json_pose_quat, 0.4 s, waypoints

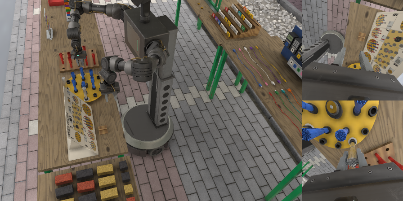R 477 -265 959, 0 0 -100, 91 -42 0, 26. L 420 319 1124, 0 0 -100, 98 -19 0, 42. Base. Camera 703 1362 2343, -31 -58 -75, -90 43 4
{"right": {"position": [0.477, -0.265, 0.959], "rotation": [0.000, 0.843, 0.537, 0.001], "gripper": 0.026}, "left": {"position": [0.420, 0.319, 1.124], "rotation": [0.001, -0.772, -0.636, 0.000], "gripper": 0.042}, "base": [0.000, 0.000, 0.000]}

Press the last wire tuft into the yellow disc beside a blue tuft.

{"right": {"position": [0.477, -0.264, 0.944], "rotation": [0.001, 0.844, 0.537, 0.001], "gripper": 0.013}, "left": {"position": [0.420, 0.319, 1.123]}}
